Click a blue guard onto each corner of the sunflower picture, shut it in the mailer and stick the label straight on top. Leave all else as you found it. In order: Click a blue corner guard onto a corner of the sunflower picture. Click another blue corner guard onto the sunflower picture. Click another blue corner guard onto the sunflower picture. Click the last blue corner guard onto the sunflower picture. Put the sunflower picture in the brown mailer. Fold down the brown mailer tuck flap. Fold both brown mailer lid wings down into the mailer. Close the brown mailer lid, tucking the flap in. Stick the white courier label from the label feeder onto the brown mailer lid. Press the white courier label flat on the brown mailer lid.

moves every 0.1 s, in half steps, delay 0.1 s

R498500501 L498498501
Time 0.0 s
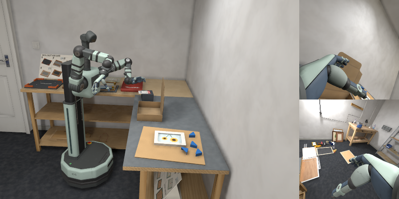C522 R429634594532588464420505440081t513490603i518589604m503590605r489590602e378580652 L485647703512496401407534487081t513510603i518411604m503411605r489410602e452630803

R498494501 L498494501
R497482499e504484500 L498482501e502484499
R496466500e503466498 L496466500e503468496
R497452502e504456500 L496452500e501454497
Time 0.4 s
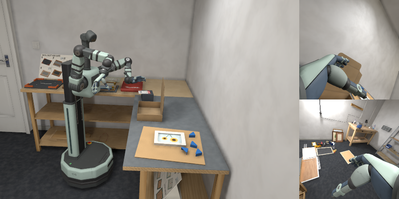C522 R429630594532588464420504440081t513490603i518589604m503590605r489590602e378576652 L485643704512496401407534487081t513510603i518411604m503411605r489410602e452626803

R498446501e505456504 L497446499e498448501
R497446499e505456504 L498446501e497448502
R497454499e504458500 L498454501e500454500
R498458501e504458500 L498458501e502460499
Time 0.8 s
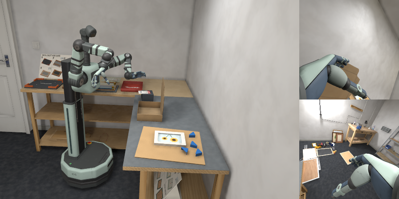C522 R429619594532588464420505440081t513490603i518589604m503590605r489590602e378567652 L485633704512496401407534487081t513510603i518411604m503411605r489410602e451615803

R498458501e504458500 L497456499e502458499
R498456501e504458500 L497456499e501458497
R497464499e504460495 L496464500e504464495
R497482499e503472494 L497482502e506480494
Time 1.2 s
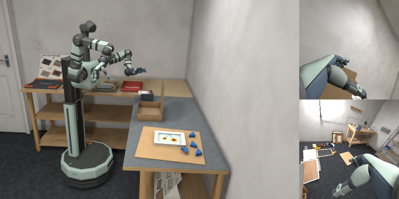C522 R429611594532588464420505440081t513490603i518589604m503590605r489590602e379558652 L485624703512496401407534487081t513510603i518411604m503411605r489410602e452607803

Le504494495
R498500501
hold
L497496499
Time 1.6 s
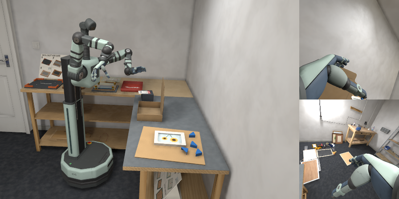C522 R429611594532588464420505440081t513490603i518589604m503590605r489590602e379556652 L485624704512496401407534487081t513510603i518411604m503411605r489410602e452606803

hold
R505506504501488502500e498504485 L497502506506504499500
R518516508504472507500e494506469 L500510516516508500500
R531528515504456511500e490510453 L500516525525510500500
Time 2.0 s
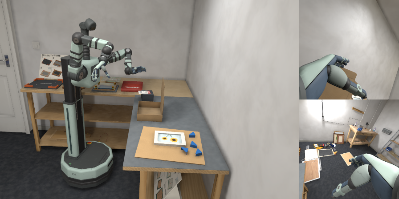C522 R431612595533589469426504433081t513490603i518589604m503590605r489590602e377557649 L486625705510501400407535492081t513510603i518411604m503411605r489410602e450603805

R537536521505444513500e487516443 L500520530530512501500
R540540523506438515500e487518448 L501524534533514502500
R542538522504436516500e490514462 L502526536537516500500
R544540521500436516500 L502528537540516498500
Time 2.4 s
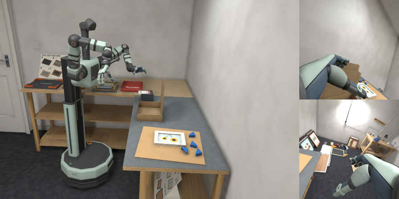C522 R440621600532594486461500408081t513490603i518589604m503590605r489590602e374560639 L486631712500525403407535509081t513510603i518411604m503410605r489410602e440595814

R543540524500436516500 L505530538540516498500
R541542525498436517500 L505530538539516497500
R539542524495436516500 L502530537540516494500
R534542525493434516500 L502530536540516489500
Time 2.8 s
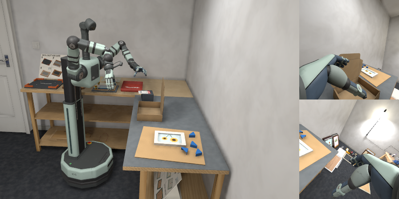C522 R449630606523597498507497400081t513490603i518589604m503590605r489590602e374562634 L487639721490551415410531529081t513510603i518411604m503410605r489410602e433588816

R531540524492434514500 L502528536539516488500
R527540524491436512500 L502530536539516488500
R525542525489436513500 L502530536538516486500
R522542527486436512500e501524465 L501530534537516484500
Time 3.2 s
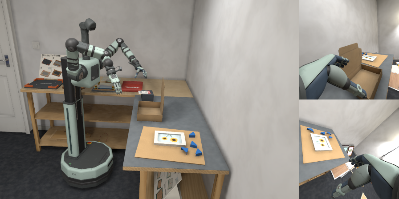C522 R455639611513599501552493415081t513490603i518589604m503590605r489590602e373565628 L488646729487574434417529548081t513510603i518411604m503410605r489410602e430582813

R520542528485436510500 L501530534536516482500
R516540528485436506500 L499532535534516479500
R510542526484436504500 L499532535533516477500
R506542527484436504500 L499532535532516475500
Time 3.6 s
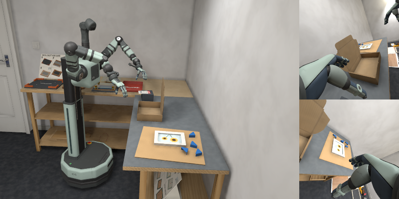C522 R459648617509599495586490449081t513490603i518589604m503590605r489590602e372571620 L488653737493589456428526564081t513510603i518411604m503410605r489410602e428577809

R504542528483436503500 L500532537530516476500
R502544529482436501500 L500532537529516475500
R498544526481436499500 L497532536528516473500
R497542527482436496500 L497534536527516471500
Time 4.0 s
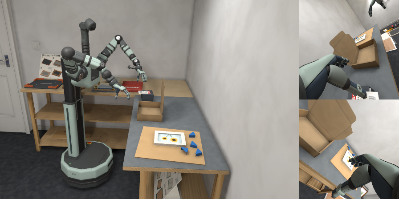C522 R460657623512598487599487495081t513490603i518589604m503590605r489590602e370578612 L489661746506597476441523577081t513510603i518411604m503410605r489410602e428574806

R494542526483434494500e483560452 L498534538525516470500
R491544525484434493500 L497532536522514470500
R489544526486436492500 L497530531521514472500
R490538524488444491500 L498526529519512476500
